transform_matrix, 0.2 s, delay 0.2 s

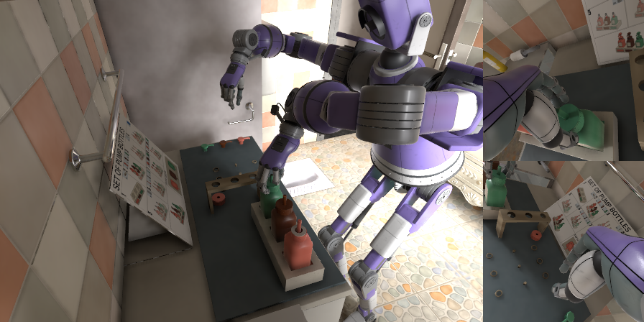R 394 -361 1066, 0 0 -100, 84 54 0, 10, tips 15 29 124, 15 65 125, 6 43 74, -10 40 65. L 443 4 988, 1 0 -100, -90 -44 0, 51, tips 15 -14 124, 24 -80 126, 6 -80 125, -10 -40 66. Base. Camera 744 548 1497, -30 -76 -57, -92 40 -5
right matrix: -0.544 0.839 0.000 0.394 0.839 0.544 -0.005 -0.361 -0.004 -0.003 -1.000 1.066; gripper: 0.010; thumb: 0.015 0.029 0.124; index: 0.015 0.065 0.125; middle: 0.006 0.043 0.074; ring: -0.010 0.040 0.065
left matrix: 0.437 -0.899 0.005 0.443 -0.899 -0.437 -0.003 0.004 0.005 -0.004 -1.000 0.988; gripper: 0.051; thumb: 0.015 -0.014 0.124; index: 0.024 -0.080 0.126; middle: 0.006 -0.080 0.125; ring: -0.010 -0.040 0.066
base: 0.000 0.000 0.000

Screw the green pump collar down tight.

right matrix: -0.544 0.839 0.000 0.394 0.839 0.544 -0.004 -0.361 -0.003 -0.002 -1.000 1.066; middle: 0.007 0.043 0.074; ring: -0.010 0.041 0.066
left matrix: 0.435 -0.900 0.003 0.443 -0.900 -0.435 0.000 0.004 0.001 -0.002 -1.000 0.988; gripper: 0.039; thumb: 0.015 -0.020 0.124; index: 0.024 -0.072 0.126; middle: 0.006 -0.074 0.125
